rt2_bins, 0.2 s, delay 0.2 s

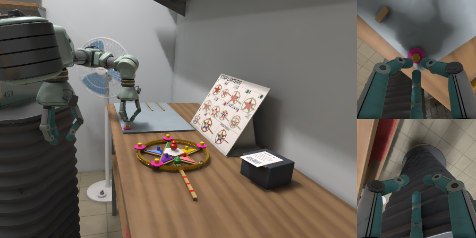R 267 -61 149, 0 0 -100, -89 -46 0, 31, tips 0 -24 147, 20 12 146, -21 12 146. L 263 447 59, 0 0 -100, 96 29 0, 16, tips 0 17 145, 13 -8 145, -14 -8 145. Base. Camera 698 -678 418, -17 95 -28, 98 19 6

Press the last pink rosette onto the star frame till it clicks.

0 128 128 128 128 128 128 199 128 128 128 128 128 128 128 128 128 128 128 124 128 128 128 214 128 128 128 128 128 128 128 128 128 128 128 128
